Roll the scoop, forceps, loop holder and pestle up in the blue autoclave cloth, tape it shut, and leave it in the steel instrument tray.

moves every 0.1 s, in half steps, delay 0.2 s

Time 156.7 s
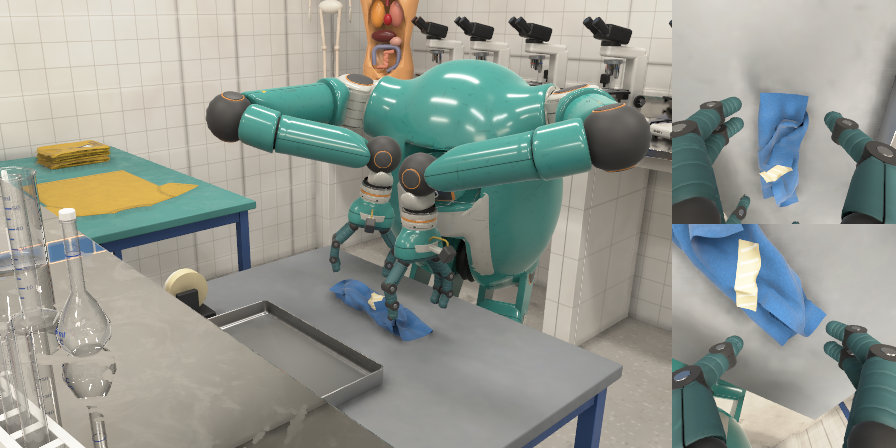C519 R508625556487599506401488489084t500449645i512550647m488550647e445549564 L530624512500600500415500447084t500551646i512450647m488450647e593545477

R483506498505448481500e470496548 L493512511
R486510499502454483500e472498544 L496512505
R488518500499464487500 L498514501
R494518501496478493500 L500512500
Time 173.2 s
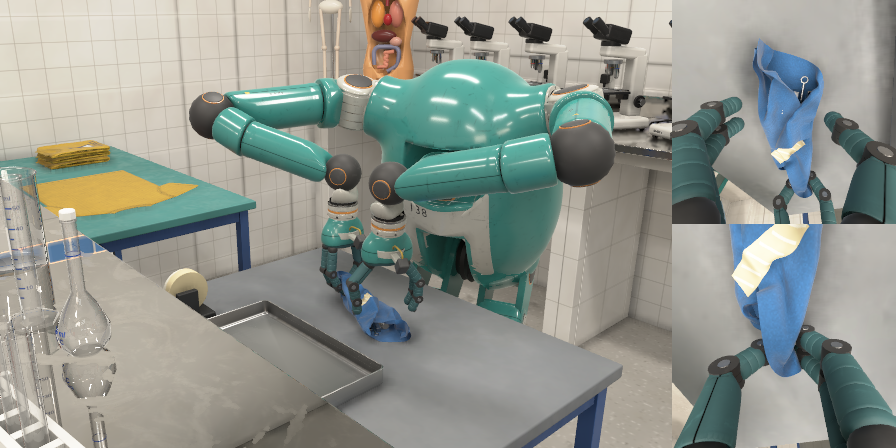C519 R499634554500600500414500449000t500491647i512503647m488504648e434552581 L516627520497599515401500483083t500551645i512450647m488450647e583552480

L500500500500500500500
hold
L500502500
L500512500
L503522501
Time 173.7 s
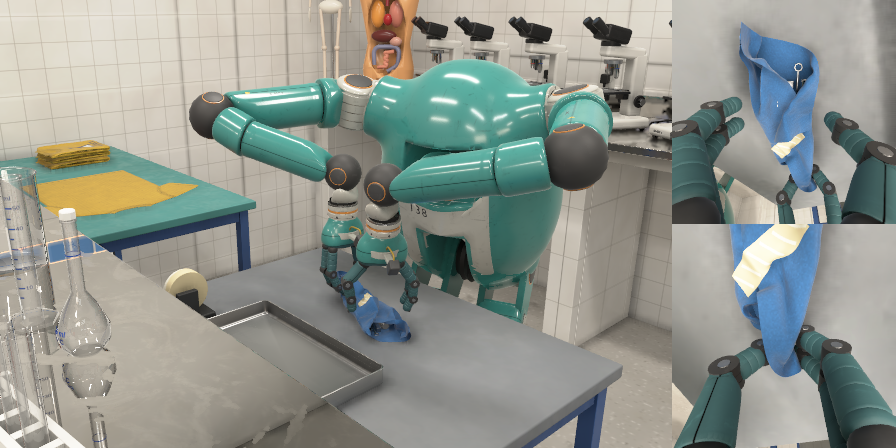C519 R499634554500600500414500449000t500491647i512503647m488504648e434552581 L516628521497599516401500484083t500551645i512450647m488450647e582552480

L503528501
L500526500
L500522500
L500514500
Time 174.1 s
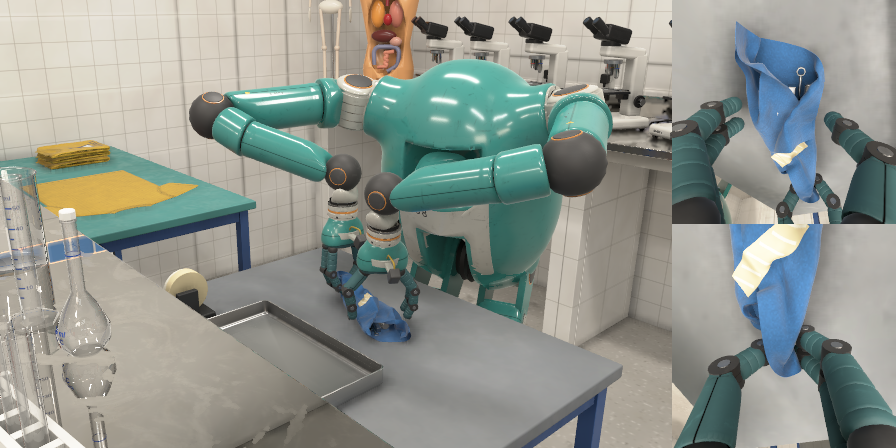C519 R499634554500600500414500449000t500491647i512503647m488504648e434552581 L516633521498599516401500484083t500551645i512450647m488450647e582555480

L500510500
L500506500
L500504500
L500504500
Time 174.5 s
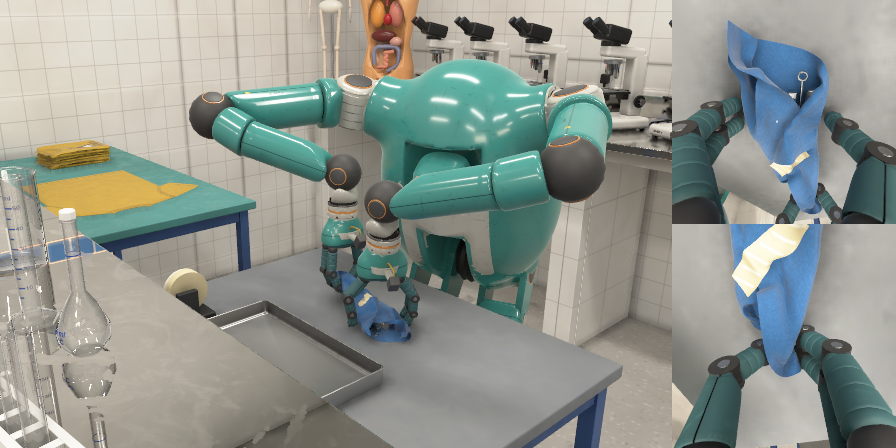C519 R499634554500600500414500449000t500491647i512503647m488504648e434552581 L516635521498599515401500484084t500551645i512450646m488450647e582557480

Li500501500
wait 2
Lt500495500i500506500m500505500
L500502500
Lm500505500
L500500500t500498500i500506501m500505500
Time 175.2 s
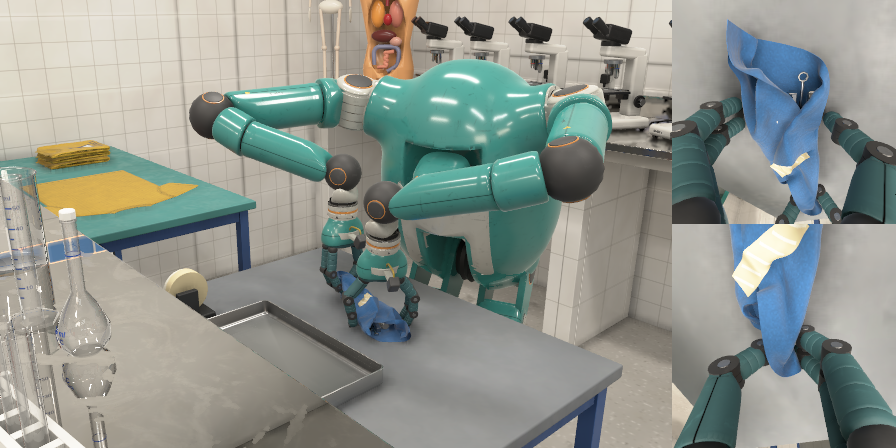C519 R499634554500600500414500449000t500491647i512503647m488504648e434552581 L516635521498599515401501484076t500546645i512452646m488455647e581557481

Li500506501m500505500
Lt500498500i500506501m500505500
Lt500497500i500505500m500505500
Lt500495500i500505500m500505500
L497500499t500495500i500505500m500505500
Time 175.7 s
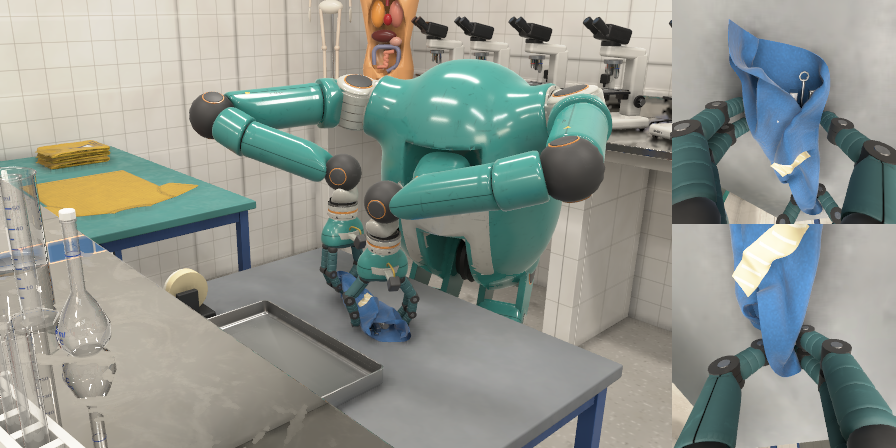C519 R499634554500600500414500449000t500491647i512503647m488504648e434552581 L516635521498599515401500484068t500544645i512457646m488461647e581557481

Lt500495500i500505500m500505500
Lt500495500i500505500m500505500
L500502500t500495500i500505500m500505500
Lt500495500i500505500m500505500
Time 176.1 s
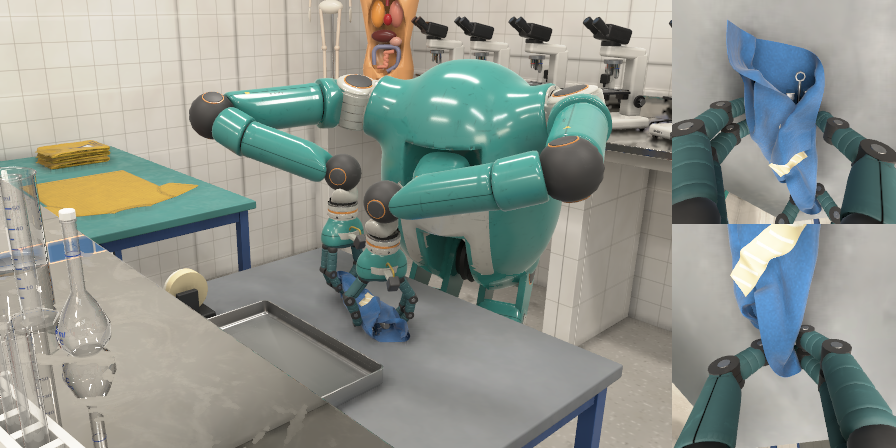C519 R499634554500600500414500449000t500491647i512503647m488504648e434552581 L516635521498599515401500484057t500538646i512461646m488467647e581557481

Lt500495500i500505500m500505500
Lt500495500i500505500m500505500
Lt500495500i500505500m500505500
Lt500495500i500505500m500505500
